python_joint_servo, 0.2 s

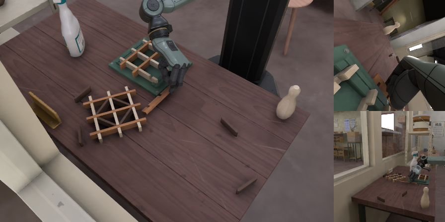R joints 25 10 75 55 -77 -124, 601 -47 28, 52 8 -85, 14 97 18, 0, tips 27 53 97, 22 61 150, 8 52 90, -14 48 80. Torso joints 719. Base. Camera 1151 296 777, -50 -33 -80, -52 85 -2
arm.servo_j([0.441, 0.178, 1.303, 0.962, -1.350, -2.169])
arm.gripper.move(0.000)
arm.move_thumb(0.027, 0.053, 0.097)
arm.move_index(0.022, 0.061, 0.150)
arm.move_middle(0.008, 0.052, 0.090)
arm.move_ring(-0.014, 0.048, 0.080)
torso.move(0.719)
base.move(0.000, 0.000, 0.000)

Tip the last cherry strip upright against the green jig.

arm.servo_j([0.446, 0.180, 1.309, 0.958, -1.357, -2.165])
arm.move_index(0.024, 0.053, 0.147)
arm.move_ring(-0.013, 0.048, 0.080)
